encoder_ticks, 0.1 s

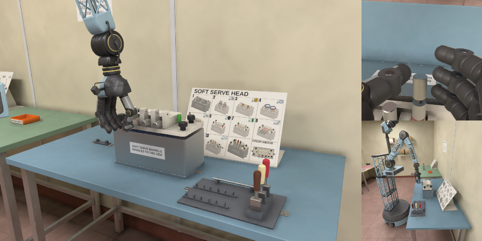R joints -11 32 -8 132 -1 14 -101, 537 11 199, 3 -8 -100, -29 95 -9, 29, tips 0 -27 175, 30 25 178, 0 25 177, -30 26 178. Torso joints 607. Base. Camera 7 -876 486, 66 71 -26, 73 -68 -3
1919,2417,1954,3550,2034,2211,898,29,0,-27,175,30,25,178,0,25,177,-30,26,178,607,0,0,2048

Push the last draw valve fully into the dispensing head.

1932,2407,1954,3588,2024,2184,894,29,0,-26,175,30,25,178,0,26,177,-30,26,178,607,0,0,2048
